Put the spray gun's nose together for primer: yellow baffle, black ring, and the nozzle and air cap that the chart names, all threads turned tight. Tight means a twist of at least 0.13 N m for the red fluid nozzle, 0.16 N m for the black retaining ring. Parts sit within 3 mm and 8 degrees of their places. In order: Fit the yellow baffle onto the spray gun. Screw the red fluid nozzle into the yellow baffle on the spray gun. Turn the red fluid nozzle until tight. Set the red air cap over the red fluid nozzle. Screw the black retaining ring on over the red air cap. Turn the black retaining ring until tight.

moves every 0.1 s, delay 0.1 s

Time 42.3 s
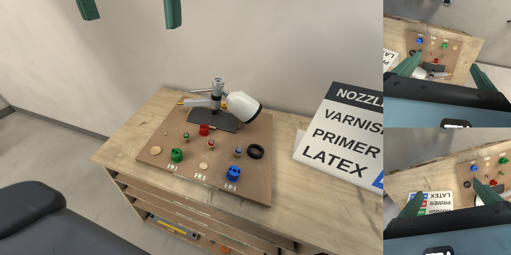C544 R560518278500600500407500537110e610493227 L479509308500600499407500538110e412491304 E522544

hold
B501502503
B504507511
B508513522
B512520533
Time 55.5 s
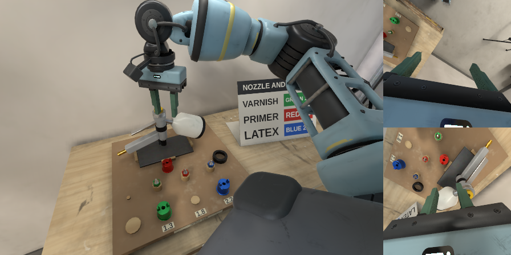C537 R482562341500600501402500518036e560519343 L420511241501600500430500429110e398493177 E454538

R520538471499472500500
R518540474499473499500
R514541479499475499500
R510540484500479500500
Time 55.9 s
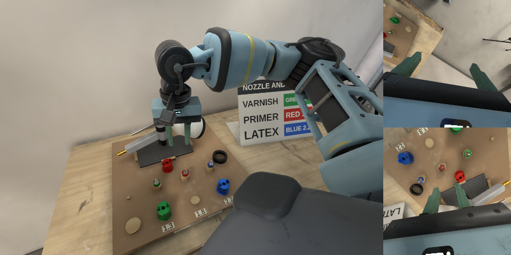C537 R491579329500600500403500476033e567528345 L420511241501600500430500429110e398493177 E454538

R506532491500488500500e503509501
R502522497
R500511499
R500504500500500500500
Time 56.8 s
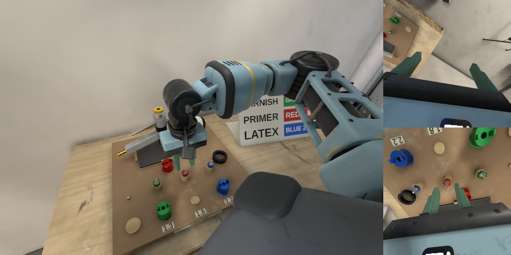C537 R493593325500600500408500462033e568532345 L420512241501600500430500429110e398493177 E454538

R500517501
R501517500
R500514500
R500511500
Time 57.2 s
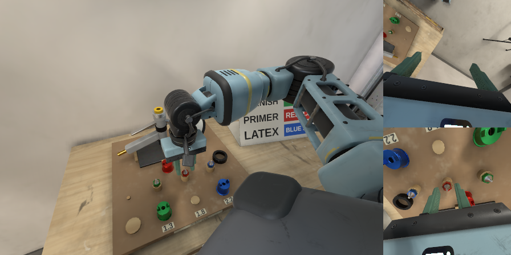C537 R493599326500600500408500462033e567535346 L420512241501600500430500429110e398493177 E454538

hold
hold
R500500500
hold
R500500500500500500467
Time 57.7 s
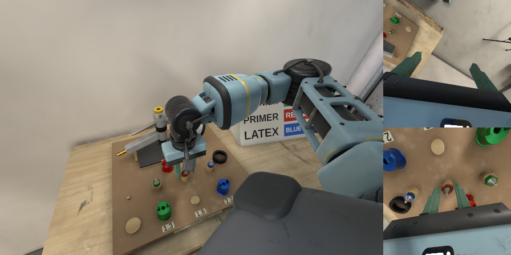C537 R493601326500600500408500462033e567535346 L420512241501600500430500429110e398493177 E454538

hold
hold
hold
R500499500
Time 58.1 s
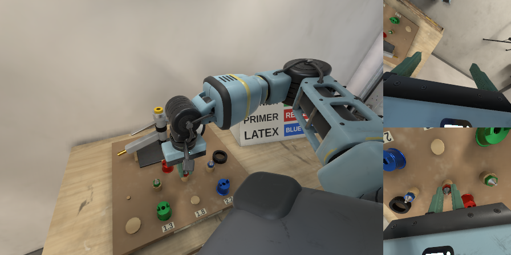C537 R493601326500600500408500462018e567535346 L420512241501600500430500429110e398493177 E454538

R500492500500497500500
R500484500499493500500
R499479501499486500500
R498477503500478500500
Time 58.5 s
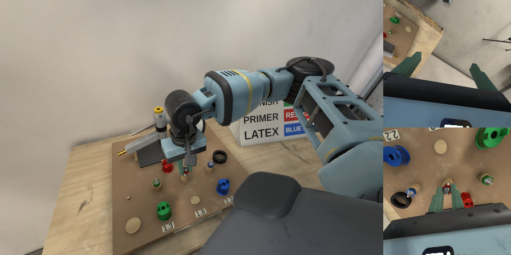C537 R493594326500600500415500447018e568534345 L420512241501600500430500429110e398493177 E454538

R496474506500468500500e498487498
R493470509500461500500
R491465513500465500500
R488461518500473500500
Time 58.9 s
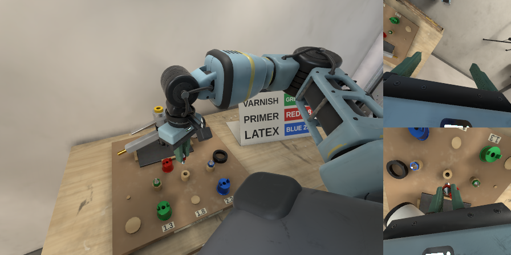C537 R490581330499600500449499414018e567528345 L420511241501600500430500429110e398493177 E454538

R485460522500485499500
R483461524
R482462526e482483498
R482463527e481483497
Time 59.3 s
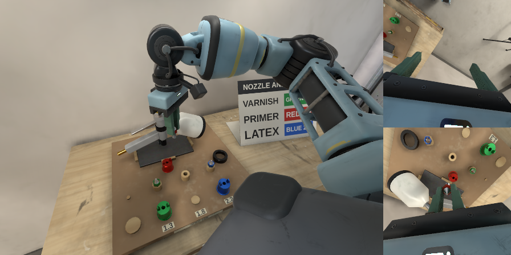C537 R483564340500600499460499408018e559522344 L420511241501600500430500429110e398493177 E454538

R481465529e478484496
R480469529e475485495
R481476527
R484484523
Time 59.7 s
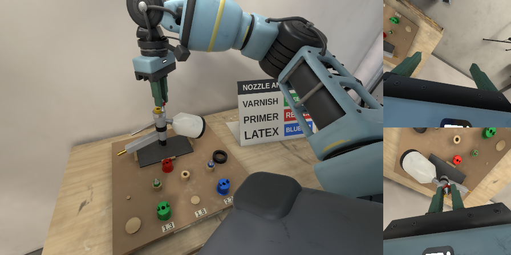C537 R474550353500600499460499408018e548516342 L420511241501600500430500429110e398493177 E454538

R490497515
R495507508
R499508504
hold
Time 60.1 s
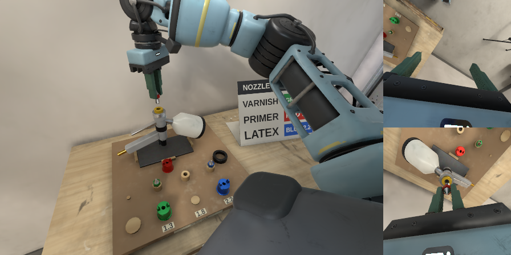C537 R472551357500600500460500408018e545516342 L420511241501600500430500429110e398493177 E454538

hold
hold
R499506500
R499511500
R500511500
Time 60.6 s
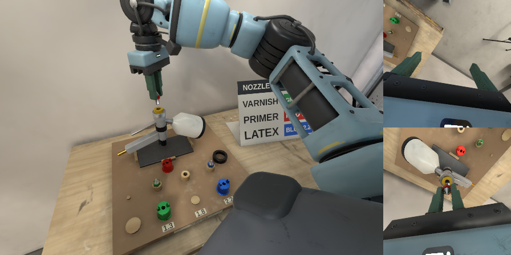C537 R471553357500600500460500408018e545517343 L420511241501600500430500429110e398493177 E454538

R500507500
R500504500
R500503500
hold
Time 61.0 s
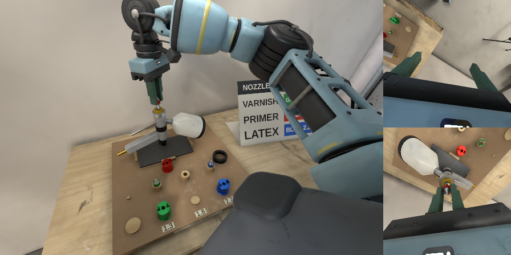C537 R471556357500600500460500408018e545518343 L420511241501600500430500429110e398493177 E454538

hold
hold
R500504500
R500507500
R500508500
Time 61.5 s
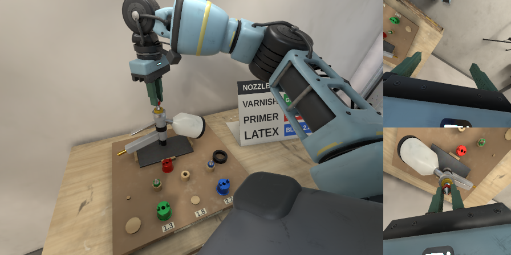C537 R471558357500600500460500408018e546519343 L420511241501600500430500429110e398493177 E454538

R500507500
R500505500
R500502500500504500500
R500501500500523500500
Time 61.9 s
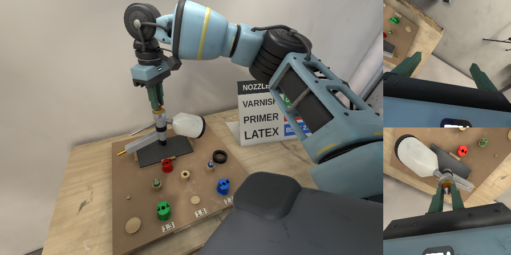C537 R471560357500600500459500409018e546520344 L420511241501600500430500429110e398493177 E454538

R500500500500543500500e503494498
R500500500501551500500
R500500499501552500500
R499500499501553500500
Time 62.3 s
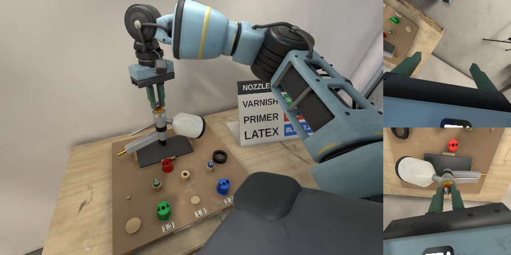C537 R472560357500600500408500460018e547518343 L420511241501600500430500429110e398493177 E454538

R499500499500553500500e501494498
R499500499501553501500
R499500499501553500500
R499500499500553500500e500495498
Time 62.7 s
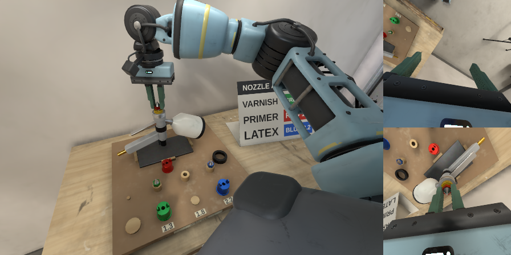C537 R471560357500600500404500530018e547517342 L420512241501600500430500429110e398493177 E454538

R499500499500553501500
R499500499500553500500
R499500499500553500500e500493497
R499500499501553501500
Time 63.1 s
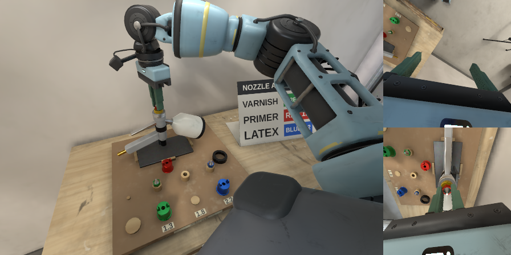C537 R472560357501600500456500590018e547514341 L420512241501600500430500429110e398493177 E454538

R499500500501553500500
R499500500500553500500e500493497
R499500500500554501500
R499500500501554500500
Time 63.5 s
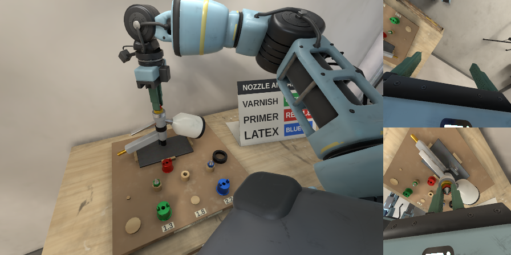C537 R472560357500600500536500593018e547511340 L420511241501600500430500429110e398493177 E454538

R499500500501553500500
R499500500501553500500e500492496
R499500500501553500500
R499501500501552500500
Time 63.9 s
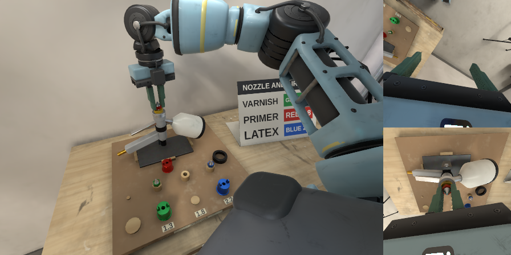C537 R472560357500600500593500538018e547508339 L420511241501600500430500429110e398493177 E454538

R499501500501551500500e500500500
R499501500501551500500
R499501500500550500500
R499501500500550500500e501502501
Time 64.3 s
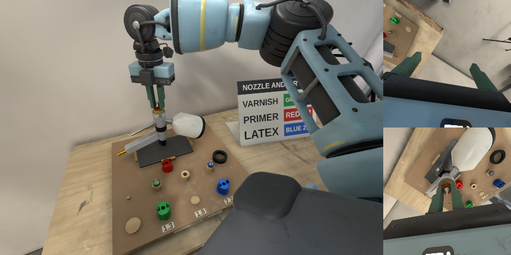C537 R471560357500600500592500461018e546507339 L420511241501600500430500429110e398493177 E454538

R499501500501551500500
R499501500500552500500
R499501500500552500500
R500501500500536500500
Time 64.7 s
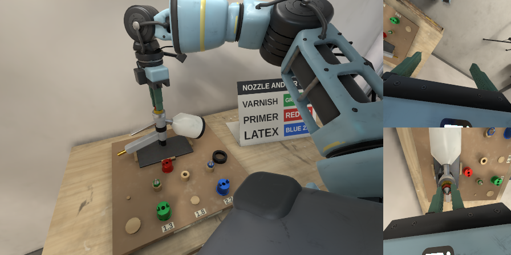C537 R471561357500600500537500407018e546507338 L420512241501600500430500429110e398493177 E454538

R500501500500515500500
hold
hold
R499501500500500500510
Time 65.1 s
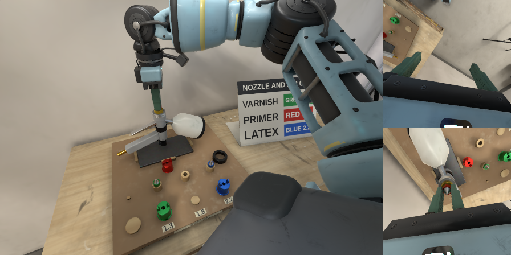C537 R471561357500600500515500401018e547506338 L420512241501600500430500429110e398493177 E454538

hold
R500500500
hold
R500499500500493500500
